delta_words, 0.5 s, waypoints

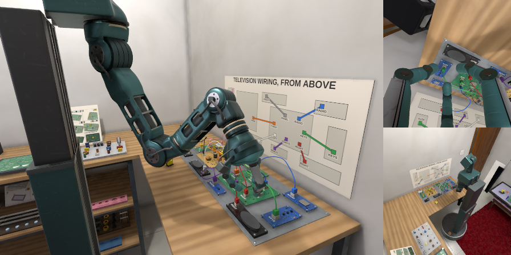R 142 311 476, 22 97 10, -30 -3 95, 40, tips 0 -28 153, 25 14 153, -24 14 152. Base. Camera 1294, -1 28 96, 100 5 0

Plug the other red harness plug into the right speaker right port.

R left 4 up 16 near 14 tipnear 5 cw 2 tipright 4 close 1t500500500i501500500m500500500 B500500500
